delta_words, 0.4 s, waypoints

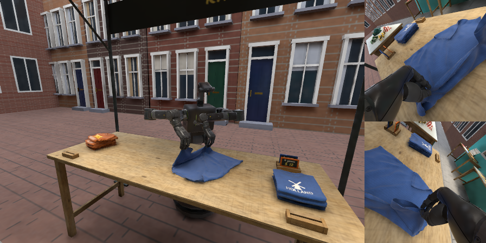R 13 398 1006, -5 100 6, 71 8 -70, 0, tips 16 43 122, 21 57 126, 5 55 124, -12 51 122, -27 54 109. L 195 474 1229, -13 99 0, -61 -8 79, 0, tips 16 -39 126, 23 -52 126, 4 -51 127, -12 -47 121, -28 -48 109. Base. Camera 545, 0 22 98, 100 0 0

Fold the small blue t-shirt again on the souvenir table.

R right 28 down 27 near 27 tipnear 2 cw 1 tipright 2t501514494i499487495m500498499r500500500l499501500 L right 13 down 7 near 14 tipaway 0t502475490i497513495m500509496r500500500l500500500 B500500500
